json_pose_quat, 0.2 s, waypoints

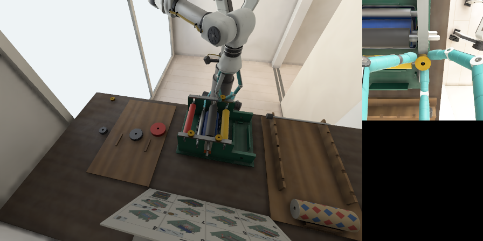R 540 133 145, 0 0 -100, -97 25 0, 22, tips 0 -17 198, 17 6 199, -13 11 199. Base. Camera 1083 241 644, -54 -32 -77, -47 88 -4
{"arm": {"position": [0.540, 0.133, 0.145], "rotation": [0.000, -0.612, 0.791, 0.001], "gripper": 0.022, "thumb": [0.000, -0.017, 0.198], "index": [0.017, 0.006, 0.199], "middle": [-0.013, 0.011, 0.199]}, "base": [0.000, 0.000, 0.000]}

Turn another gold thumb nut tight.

{"arm": {"rotation": [0.000, -0.611, 0.792, 0.001], "gripper": 0.026, "thumb": [0.000, -0.021, 0.198], "index": [0.019, 0.008, 0.199], "middle": [-0.016, 0.011, 0.199]}}
